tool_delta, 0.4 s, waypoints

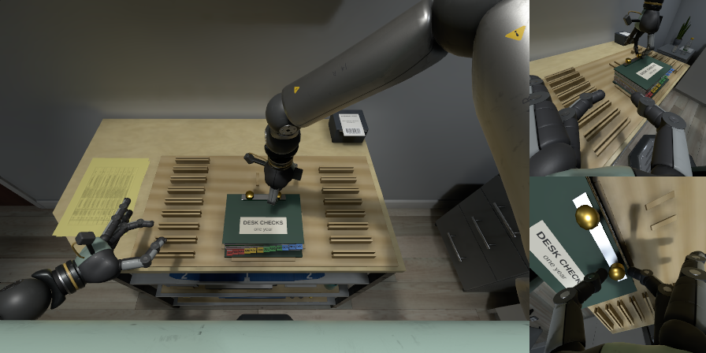R 38 614 371, 0 100 1, 34 0 94, 29, tips 0 -24 145, 23 97 134, 0 22 146, -23 103 129. L -260 552 222, 69 30 66, 69 0 -72, 38, tips 0 29 144, 23 -101 130, 0 -27 147, -23 -102 129. Base. Head 0 55. Camera 724, 0 82 57, 100 0 0

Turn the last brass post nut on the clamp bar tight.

R500500501501500501496t500504500i500505496m500497500r500500500 L500500501500500500499t500500500i500498499m500500500r500500500 B500500500
